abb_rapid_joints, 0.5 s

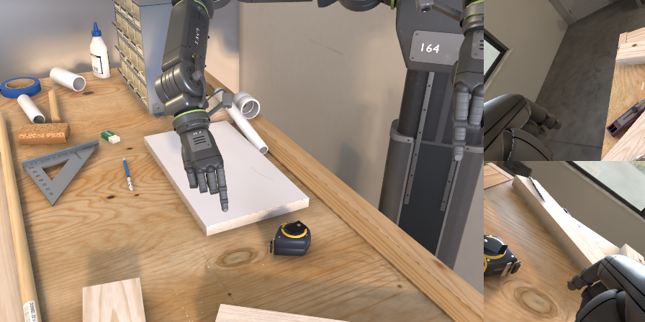R joints 46 89 -73 104 -61 31 137, 429 -377 951, -2 15 -99, 81 58 8, 61, tips 13 -11 103, 13 89 104, 5 37 62, -9 34 56, -18 33 50. L joints 123 13 -112 98 82 -68 87, 534 -28 1177, 0 0 -100, -100 0 0, 61, tips 13 11 103, 13 -88 104, 5 -37 63, -8 -34 56, -18 -33 50. Torso joints 804. Camera 1120 -93 1442, -82 -28 -50, -33 94 0
T_ROB_R: MoveAbsJ [46.5,89.1,-73.1,104.4,-61.0,31.2,137.4], vmax, fine, tool0;
T_ROB_R: g_MoveTo 60.9;
T_ROB_R: Set_thumb [12.7,-10.6,103.2];
T_ROB_R: Set_index [12.9,88.8,103.9];
T_ROB_R: Set_middle [4.7,36.9,62.0];
T_ROB_R: Set_ring [-8.6,33.8,55.7];
T_ROB_R: Set_little [-17.6,33.2,50.2];
T_ROB_L: MoveAbsJ [122.7,13.2,-112.0,98.0,82.1,-68.0,87.2], vmax, fine, tool0;
T_ROB_L: g_MoveTo 60.6;
T_ROB_L: Set_thumb [12.7,10.6,103.2];
T_ROB_L: Set_index [13.1,-88.4,104.1];
T_ROB_L: Set_middle [4.9,-36.7,62.7];
T_ROB_L: Set_ring [-8.2,-33.9,55.8];
T_ROB_L: Set_little [-18.0,-32.6,50.3];
Set_torso [804.0];

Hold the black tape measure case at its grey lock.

T_ROB_R: MoveAbsJ [67.7,72.2,-90.5,96.7,-71.0,39.7,132.1], vmax, fine, tool0;
T_ROB_R: g_MoveTo 60.6;
T_ROB_R: Set_thumb [12.5,-10.3,103.3];
T_ROB_R: Set_index [12.8,88.9,104.2];
T_ROB_R: Set_middle [4.7,36.9,61.9];
T_ROB_R: Set_ring [-8.7,33.9,55.9];
T_ROB_R: Set_little [-17.3,33.2,50.3];
T_ROB_L: MoveAbsJ [122.9,13.0,-111.9,98.1,82.2,-68.1,87.4], vmax, fine, tool0;
T_ROB_L: g_MoveTo 60.4;
T_ROB_L: Set_thumb [12.6,10.3,103.3];
T_ROB_L: Set_index [13.3,-89.1,104.2];
T_ROB_L: Set_middle [4.9,-36.7,62.6];
T_ROB_L: Set_ring [-8.2,-34.0,55.6];
T_ROB_L: Set_little [-17.8,-32.3,50.2];
